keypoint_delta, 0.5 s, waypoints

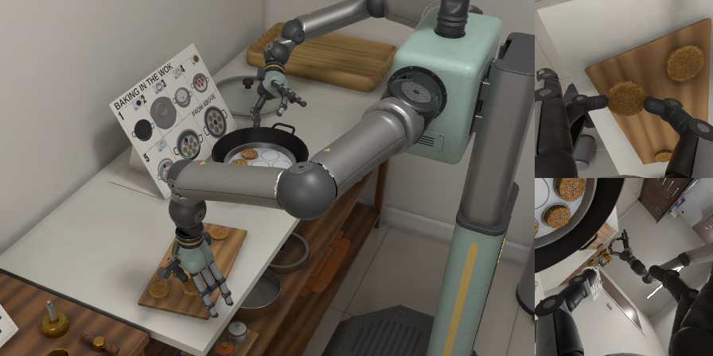R 15 943 1569, -9 34 -93, 73 -62 -30, 66, tips 0 -44 145, 23 103 129, 0 39 147, -23 103 129. L -151 1098 1078, 0 100 3, -75 -1 66, 40, tips 0 32 130, 23 -86 142, 0 -25 131, -23 -87 141. Base. Camera 1150, 1 59 81, 100 -1 0

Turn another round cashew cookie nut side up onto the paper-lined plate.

R463541416484423473472413503t500503500i500500500m500499500r500500500 L524454537525460595499484617t500498499i500497497m500506498r500509505 B500500500
